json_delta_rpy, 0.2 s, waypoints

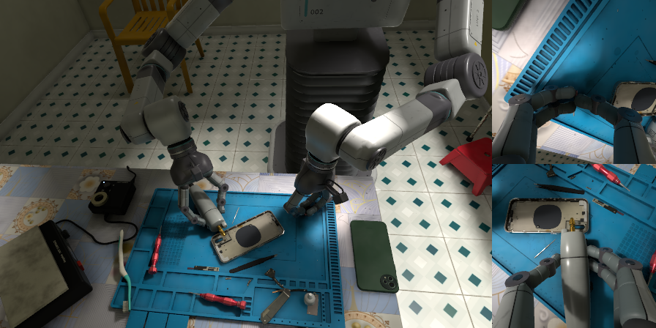R 681 -313 26, 43 32 -84, 60 -80 0, 33, tips 0 -25 145, 12 26 146, -12 25 146. L 653 -101 7, 12 -17 -98, 59 -78 21, 0, tips 0 9 129, 12 -7 131, -12 -4 130. Camera 1077 -134 632, -67 -14 -73, -12 99 -8

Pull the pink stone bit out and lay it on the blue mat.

{"right": {"position": {"x": -0.1, "y": -0.1, "z": 0.6}, "grip": 0.28, "thumb": {"thumb_x": 0.0, "thumb_y": -0.5, "thumb_z": 0.0}, "index": {"index_x": 0.0, "index_y": 0.8, "index_z": 0.0}, "middle": {"middle_x": 0.0, "middle_y": 0.8, "middle_z": -0.1}}, "left": {"position": {"x": 0.2, "y": -0.2, "z": 1.3}, "thumb": {"thumb_x": 0.0, "thumb_y": 0.8, "thumb_z": -0.2}, "index": {"index_x": 0.0, "index_y": -1.0, "index_z": -0.1}, "middle": {"middle_x": 0.0, "middle_y": -1.0, "middle_z": -0.2}}}
